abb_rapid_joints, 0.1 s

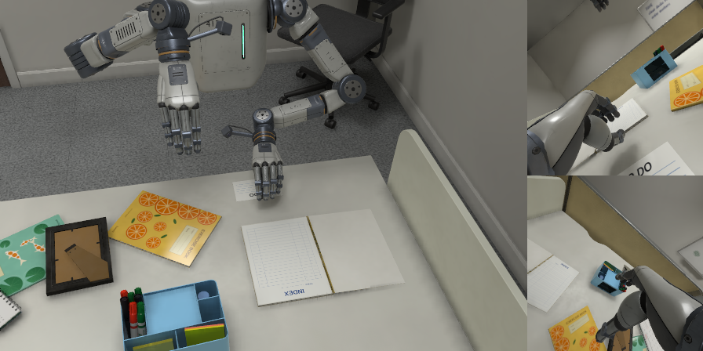R joints 99 35 -63 91 -113 100 -131, 515 -127 1113, 0 0 -100, 100 0 0, 96, tips 15 -12 123, 21 106 124, 4 106 125, -13 107 122, -28 104 102. L joints 34 37 -90 117 -46 -75 96, 426 36 805, 66 -10 -75, -74 11 -66, 24, tips 15 -29 124, 21 -69 125, 4 -68 125, -12 -70 122, -28 -72 109. Torso joints 523. Camera 1342 -150 1760, -71 15 -69, 19 98 1
T_ROB_R: MoveAbsJ [99.1,34.9,-63.1,91.4,-112.7,99.8,-130.9], vmax, fine, tool0;
T_ROB_R: g_MoveTo 96.0;
T_ROB_R: Set_thumb [14.9,-12.0,123.1];
T_ROB_R: Set_index [21.1,105.6,124.2];
T_ROB_R: Set_middle [3.9,106.3,125.3];
T_ROB_R: Set_ring [-12.6,106.7,121.6];
T_ROB_R: Set_little [-28.2,104.3,102.2];
T_ROB_L: MoveAbsJ [34.4,37.5,-90.3,117.3,-45.8,-74.8,96.0], vmax, fine, tool0;
T_ROB_L: g_MoveTo 24.2;
T_ROB_L: Set_thumb [15.4,-29.1,123.6];
T_ROB_L: Set_index [20.6,-68.6,124.9];
T_ROB_L: Set_middle [4.2,-68.1,125.1];
T_ROB_L: Set_ring [-12.3,-70.1,121.6];
T_ROB_L: Set_little [-27.7,-72.1,109.3];
Set_torso [522.7];

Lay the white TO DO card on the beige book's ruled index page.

T_ROB_L: MoveAbsJ [33.4,36.5,-90.8,116.0,-48.1,-75.7,96.6], vmax, fine, tool0;
T_ROB_L: g_MoveTo 29.8;
T_ROB_L: Set_thumb [15.4,-24.4,124.3];
T_ROB_L: Set_index [20.6,-69.7,125.6];
T_ROB_L: Set_middle [4.2,-69.0,124.8];
T_ROB_L: Set_ring [-12.3,-70.7,121.6];
T_ROB_L: Set_little [-27.6,-71.9,109.3];
